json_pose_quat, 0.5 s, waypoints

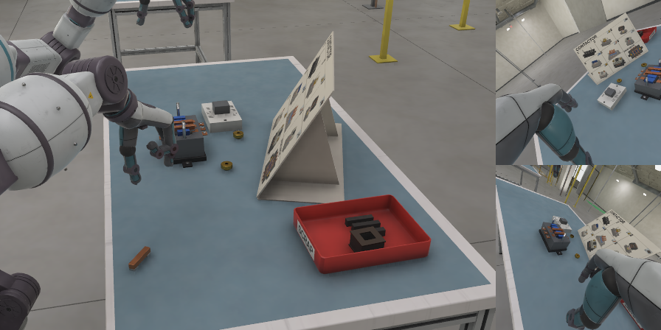R 611 -13 117, 1 1 -100, 53 85 1, 42, tips 21 15 153, 21 101 155, 9 54 93. L 465 627 241, 0 0 -100, -100 0 0, 119, tips 21 14 152, 30 -130 154, 6 -130 154. Base. Camera 949 -972 676, -13 86 -49, 99 15 0
{"right": {"position": [0.611, -0.013, 0.117], "rotation": [0.005, 0.278, 0.961, 0.005], "gripper": 0.042, "thumb": [0.021, 0.015, 0.153], "index": [0.021, 0.101, 0.155], "middle": [0.009, 0.054, 0.093]}, "left": {"position": [0.465, 0.627, 0.241], "rotation": [0.000, -0.707, 0.707, -0.001], "gripper": 0.119, "thumb": [0.021, 0.014, 0.152], "index": [0.030, -0.130, 0.154], "middle": [0.006, -0.130, 0.154]}, "base": [0.000, 0.000, 0.000]}

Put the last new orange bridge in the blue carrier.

{"right": {"position": [0.621, -0.176, 0.072], "rotation": [0.004, 0.118, 0.993, 0.002], "thumb": [0.021, 0.014, 0.153], "middle": [0.009, 0.054, 0.092]}, "left": {"position": [0.465, 0.627, 0.240], "rotation": [0.000, -0.707, 0.707, 0.000]}}
